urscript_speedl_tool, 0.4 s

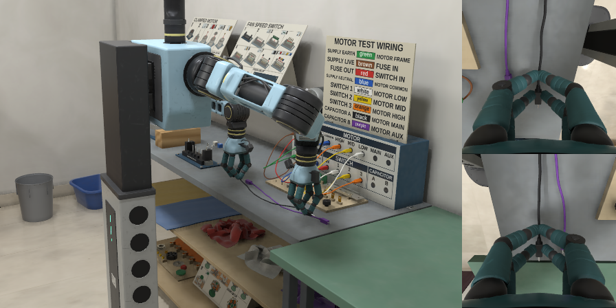R 216 589 1506, 0 100 0, 85 0 53, 0, tips 18 -5 129, 19 5 130, -19 11 131, -19 -11 131. L 22 588 1813, 0 100 0, -85 0 -53, 0, tips 19 4 129, 19 -6 130, -19 -12 131, -19 9 130. Base. Camera 1437, 0 27 96, 100 -1 0

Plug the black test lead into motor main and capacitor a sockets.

speedl(in_tool([0.018, 0.023, -0.122, 0.00, 0.02, -0.17]), a=5) # right
rq_move(255) # right
set_thumb([0.000, 0.000, 0.000]) # right
set_index([0.000, 0.000, 0.000]) # right
set_middle([0.000, 0.000, 0.000]) # right
set_ring([0.000, 0.000, 0.000]) # right
speedl(in_tool([0.022, -0.006, -0.126, 0.00, 0.00, 0.05]), a=5) # left
rq_move(255) # left
set_thumb([0.000, 0.000, 0.000]) # left
set_index([0.000, 0.000, 0.000]) # left
set_middle([0.000, 0.000, 0.000]) # left
set_ring([0.000, 0.000, 0.000]) # left
set_base([0.000, 0.000, 0.000])
